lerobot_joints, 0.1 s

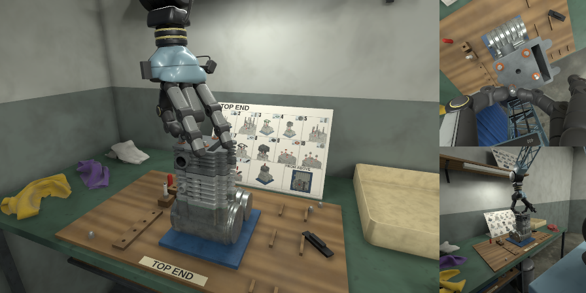R joints 19 12 12 112 -8 58 110, 598 -99 281, -3 -7 -100, -40 -92 7, 13, tips 0 -20 158, 30 112 166, 0 17 160, -30 112 167. Torso joints 455. Base. Camera 204 -407 442, 82 45 -35, 48 -88 -1
{"j1.pos": 18.8, "j2.pos": 11.9, "j3.pos": 11.8, "j4.pos": 111.7, "j5.pos": -7.7, "j6.pos": 57.9, "j7.pos": 110.3, "grip.pos": 9, "thumb_x.pos": 0.0, "thumb_y.pos": -19.7, "thumb_z.pos": 158.2, "index_x.pos": 30.3, "index_y.pos": 112.2, "index_z.pos": 166.5, "middle_x.pos": 0.0, "middle_y.pos": 17.1, "middle_z.pos": 159.8, "ring_x.pos": -30.3, "ring_y.pos": 112.3, "ring_z.pos": 166.5, "t1.pos": 455.3, "forward.pos": 0.0, "left.pos": 0.0, "turn_left.pos": 0.0}

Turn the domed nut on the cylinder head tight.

{"j1.pos": 20.8, "j2.pos": 11.0, "j3.pos": 14.1, "j4.pos": 113.1, "j5.pos": -8.5, "j6.pos": 55.6, "j7.pos": 89.1, "grip.pos": 9, "thumb_x.pos": 0.0, "thumb_y.pos": -19.8, "thumb_z.pos": 158.3, "index_x.pos": 30.3, "index_y.pos": 123.2, "index_z.pos": 157.5, "middle_x.pos": 0.0, "middle_y.pos": 16.6, "middle_z.pos": 160.4, "ring_x.pos": -30.3, "ring_y.pos": 123.3, "ring_z.pos": 157.5, "t1.pos": 455.3, "forward.pos": 0.0, "left.pos": 0.0, "turn_left.pos": 0.0}
